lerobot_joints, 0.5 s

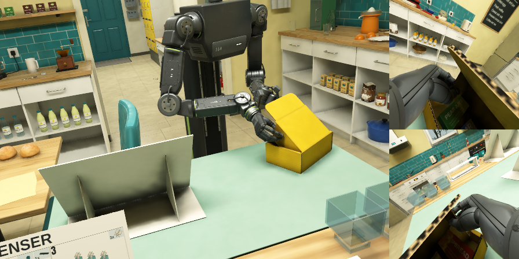R joints 3 25 -49 110 -40 -64 152, 473 -91 130, 73 50 -46, 50 -85 -13, 4, tips 13 40 102, 19 58 108, 0 55 108, -10 50 102, -23 49 91. L joints -9 5 -39 105 -61 -70 152, 449 89 120, 85 -23 -47, -19 -97 13, 0, tips 15 -39 101, 18 -52 105, 5 -50 105, -10 -43 100, -23 -48 91. Torso joints 807. Base. Camera 1196 -940 636, -77 51 -39, 59 80 -11
{"right_j1.pos": 2.8, "right_j2.pos": 25.5, "right_j3.pos": -49.0, "right_j4.pos": 110.1, "right_j5.pos": -40.3, "right_j6.pos": -63.8, "right_j7.pos": 151.9, "right_grip.pos": 5, "right_thumb_x.pos": 13.4, "right_thumb_y.pos": 39.5, "right_thumb_z.pos": 102.4, "right_index_x.pos": 19.1, "right_index_y.pos": 57.7, "right_index_z.pos": 107.9, "right_middle_x.pos": 0.2, "right_middle_y.pos": 54.5, "right_middle_z.pos": 108.1, "right_ring_x.pos": -10.3, "right_ring_y.pos": 49.7, "right_ring_z.pos": 101.7, "right_little_x.pos": -22.6, "right_little_y.pos": 48.9, "right_little_z.pos": 90.7, "left_j1.pos": -8.6, "left_j2.pos": 5.1, "left_j3.pos": -38.6, "left_j4.pos": 104.7, "left_j5.pos": -60.7, "left_j6.pos": -70.4, "left_j7.pos": 152.4, "left_grip.pos": 0, "left_thumb_x.pos": 15.0, "left_thumb_y.pos": -39.1, "left_thumb_z.pos": 100.8, "left_index_x.pos": 17.7, "left_index_y.pos": -52.3, "left_index_z.pos": 105.2, "left_middle_x.pos": 4.5, "left_middle_y.pos": -50.1, "left_middle_z.pos": 105.3, "left_ring_x.pos": -10.1, "left_ring_y.pos": -43.0, "left_ring_z.pos": 100.3, "left_little_x.pos": -22.9, "left_little_y.pos": -47.7, "left_little_z.pos": 90.7, "t1.pos": 806.8, "forward.pos": 0.0, "left.pos": 0.0, "turn_left.pos": 0.0}

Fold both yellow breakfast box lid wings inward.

{"right_j1.pos": -0.7, "right_j2.pos": 30.5, "right_j3.pos": -47.3, "right_j4.pos": 117.6, "right_j5.pos": -38.2, "right_j6.pos": -64.6, "right_j7.pos": 150.5, "right_grip.pos": 27, "right_thumb_x.pos": 12.4, "right_thumb_y.pos": 23.7, "right_thumb_z.pos": 104.1, "right_index_x.pos": 18.1, "right_index_y.pos": 62.9, "right_index_z.pos": 105.4, "right_middle_x.pos": 1.2, "right_middle_y.pos": 63.5, "right_middle_z.pos": 105.4, "right_ring_x.pos": -10.5, "right_ring_y.pos": 59.4, "right_ring_z.pos": 101.8, "right_little_x.pos": -22.6, "right_little_y.pos": 61.2, "right_little_z.pos": 91.8, "left_j1.pos": -8.4, "left_j2.pos": 5.4, "left_j3.pos": -38.8, "left_j4.pos": 104.6, "left_j5.pos": -59.8, "left_j6.pos": -69.5, "left_j7.pos": 152.1, "left_grip.pos": 0, "left_thumb_x.pos": 19.2, "left_thumb_y.pos": -68.4, "left_thumb_z.pos": 78.3, "left_index_x.pos": 16.6, "left_index_y.pos": -27.0, "left_index_z.pos": 93.0, "left_middle_x.pos": 4.3, "left_middle_y.pos": -38.3, "left_middle_z.pos": 100.1, "left_ring_x.pos": -9.9, "left_ring_y.pos": -41.3, "left_ring_z.pos": 99.5, "left_little_x.pos": -23.0, "left_little_y.pos": -48.5, "left_little_z.pos": 91.1, "t1.pos": 807.0, "forward.pos": 0.1, "left.pos": -0.1, "turn_left.pos": 0.0}
